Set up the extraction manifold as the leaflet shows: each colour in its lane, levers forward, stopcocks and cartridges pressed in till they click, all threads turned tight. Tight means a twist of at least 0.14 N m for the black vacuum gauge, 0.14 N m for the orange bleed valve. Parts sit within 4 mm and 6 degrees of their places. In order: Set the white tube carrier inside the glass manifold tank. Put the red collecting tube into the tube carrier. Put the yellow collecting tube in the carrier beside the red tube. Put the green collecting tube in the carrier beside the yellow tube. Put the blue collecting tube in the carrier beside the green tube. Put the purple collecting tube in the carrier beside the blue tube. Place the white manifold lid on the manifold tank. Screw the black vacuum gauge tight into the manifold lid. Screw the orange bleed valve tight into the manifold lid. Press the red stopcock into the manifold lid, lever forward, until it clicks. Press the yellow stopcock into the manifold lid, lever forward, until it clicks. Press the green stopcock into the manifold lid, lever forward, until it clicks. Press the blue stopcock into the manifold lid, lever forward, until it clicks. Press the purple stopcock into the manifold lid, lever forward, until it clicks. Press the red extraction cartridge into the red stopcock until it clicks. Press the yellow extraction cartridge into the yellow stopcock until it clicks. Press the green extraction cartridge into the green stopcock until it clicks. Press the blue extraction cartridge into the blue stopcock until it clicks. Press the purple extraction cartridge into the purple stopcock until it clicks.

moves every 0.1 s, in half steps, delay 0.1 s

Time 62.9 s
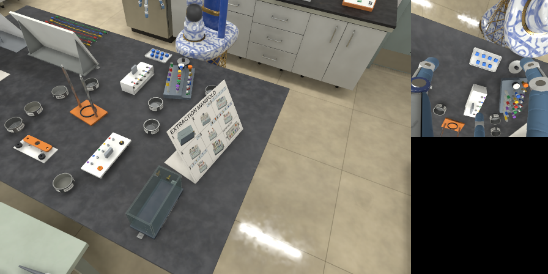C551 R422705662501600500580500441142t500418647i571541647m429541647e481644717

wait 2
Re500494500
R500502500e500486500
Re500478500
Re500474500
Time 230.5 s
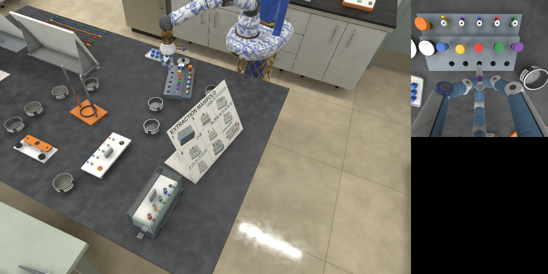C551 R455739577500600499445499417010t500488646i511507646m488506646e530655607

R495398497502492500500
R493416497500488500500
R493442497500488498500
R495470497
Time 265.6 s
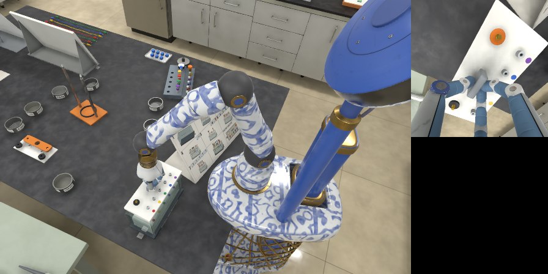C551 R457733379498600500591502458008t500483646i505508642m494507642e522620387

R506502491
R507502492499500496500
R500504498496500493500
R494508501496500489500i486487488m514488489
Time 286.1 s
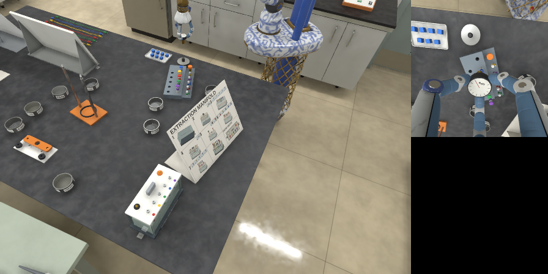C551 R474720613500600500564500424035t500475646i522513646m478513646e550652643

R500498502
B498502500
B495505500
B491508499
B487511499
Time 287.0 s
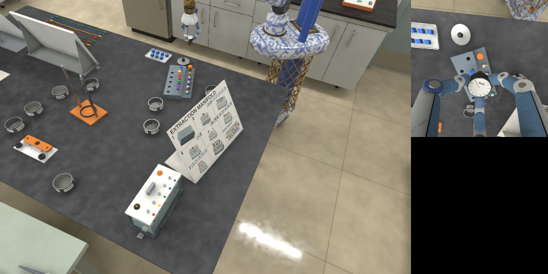C551 R487720608500600500564500423035t500475646i522513646m478513646e563652637

B470526498
R502500500500498500500 B467528498
B466530497
R500498500500500500500 B464531497
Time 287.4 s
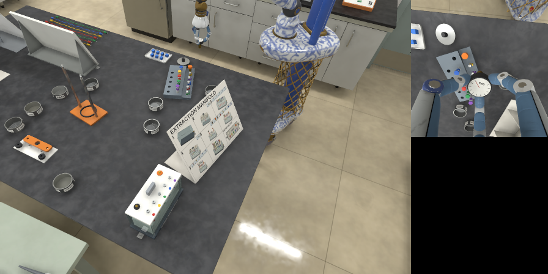C551 R503720602500600500564500423035t500475646i522513646m478513646e580652630

B463532497
B462532498
B462533498
B462533497
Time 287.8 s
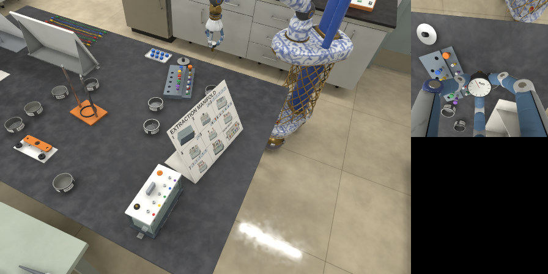C551 R522720594500600500563500423035t500475646i522513646m478513646e599653622

B462533497
B463532498
B465530498
B467529498
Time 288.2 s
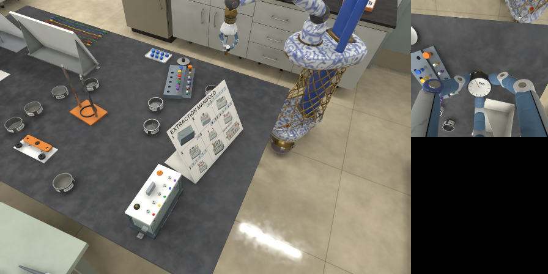C551 R541720586500600500563500422035t500475646i522513646m478513646e617653614

B469527498
B471525498
B474522498
B477519498
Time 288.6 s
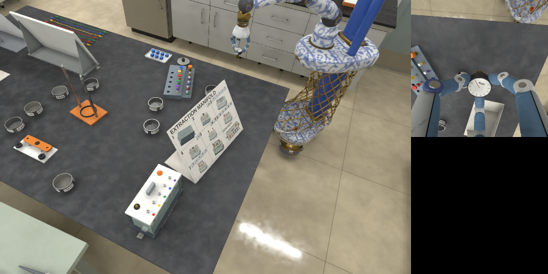C551 R555720580500600500562500422035t500475646i522513646m478513646e632653607

B481517498
B485514499
B488510499
B492506500
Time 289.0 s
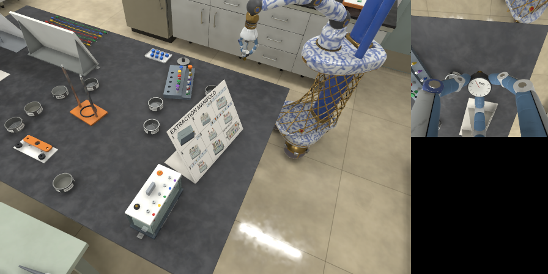C551 R563720576500600500562500421035t500475646i522513646m478513646e640653604

B496503500
B499503500
B501507500
B503514500
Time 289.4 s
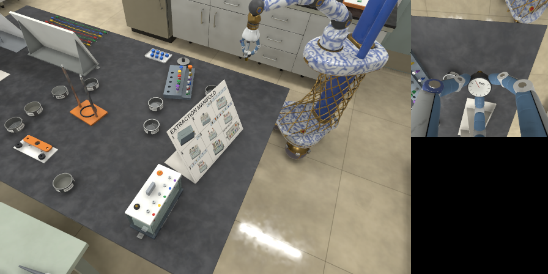C551 R564720575500600500562500421035t500475646i522513646m478513646e642653602

B504520500
Ri481488491m518488491 B504526499
B505532499
B506537499
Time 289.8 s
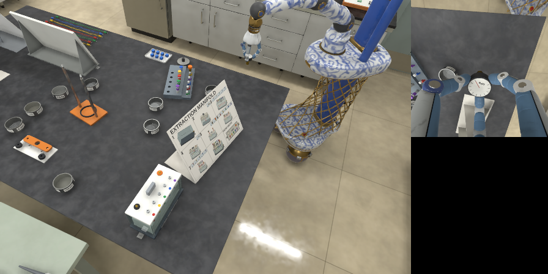C551 R565720564500600500562500421035t500475646i522513646m477513646e643653591

B507542500
B507547500
B508551499
B508554499
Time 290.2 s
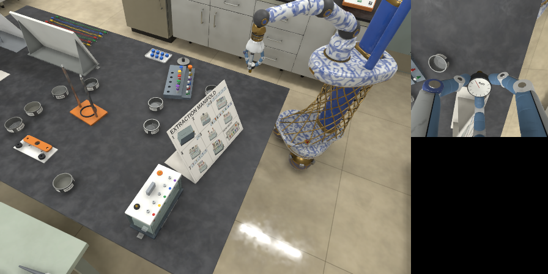C551 R567720544500600500562500421035t500475646i522513646m477513646e645653571

B509556499
B509558499
B509560500
B509560500
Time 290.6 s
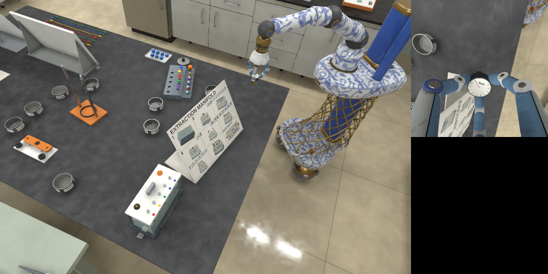C551 R570720520500600500561500421035t500475646i522513646m477513646e647653546

B510560499
B510559499
B509557499
B508554499
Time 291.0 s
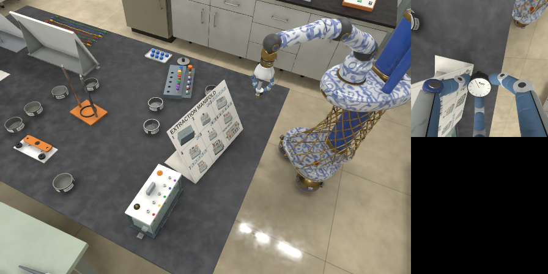C551 R572720494500600500561500421035t500475646i522513646m477513646e650653521

B508551499
B508547500
B507543500
B506538500
